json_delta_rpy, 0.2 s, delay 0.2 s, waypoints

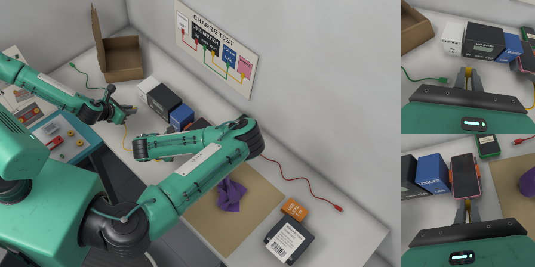R 529 -186 52, 61 -30 -73, -44 -90 -1, 12. L 607 29 88, 67 -35 -65, -46 -89 0, 15. Base. Camera -152 -484 1301, 52 15 -84, 32 -95 2

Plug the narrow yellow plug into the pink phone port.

{"right": {"position": {"x": 7.5, "y": -3.2, "z": 0.2}, "rotation": {"roll": -0.2, "pitch": -0.4, "yaw": -0.2}, "grip": 0.00}, "left": {"position": {"x": 0.9, "y": -0.7, "z": -0.4}, "grip": 0.00}, "base": {"forward": 0.1, "left": 0.0, "turn_left": 0.0}}
